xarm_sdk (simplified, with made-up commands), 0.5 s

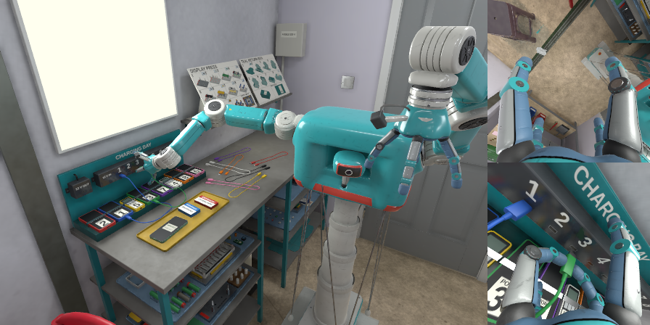R 383 -815 160, 1 -89 -45, -100 -1 0, 11, tips 0 -13 111, 76 0 122, 0 12 111, -75 0 122. L 538 219 487, 0 -1 -100, 0 -100 1, 126, tips 0 73 123, 73 0 123, 0 -73 123, -73 0 123. Base. Camera 1117 241 741, -75 -51 -42, -56 83 -2
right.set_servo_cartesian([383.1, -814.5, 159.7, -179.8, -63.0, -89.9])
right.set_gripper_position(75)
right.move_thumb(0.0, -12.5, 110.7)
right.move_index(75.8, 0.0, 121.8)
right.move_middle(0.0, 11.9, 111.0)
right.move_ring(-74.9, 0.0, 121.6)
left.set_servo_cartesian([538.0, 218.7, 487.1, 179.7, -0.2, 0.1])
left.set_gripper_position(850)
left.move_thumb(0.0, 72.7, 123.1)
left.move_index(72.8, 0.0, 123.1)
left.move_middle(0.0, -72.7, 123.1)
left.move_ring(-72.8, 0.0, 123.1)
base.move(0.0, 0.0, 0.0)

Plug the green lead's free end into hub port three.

right.set_servo_cartesian([384.2, -820.7, 156.7, -179.2, -65.8, -90.4])
right.set_gripper_position(0)
right.move_thumb(0.0, 0.2, 100.7)
right.move_index(75.7, 0.0, 121.9)
right.move_middle(0.0, -7.8, 94.9)
left.set_servo_cartesian([537.9, 218.8, 487.1, 179.7, -0.2, 0.1])
left.move_middle(0.0, -72.8, 123.1)
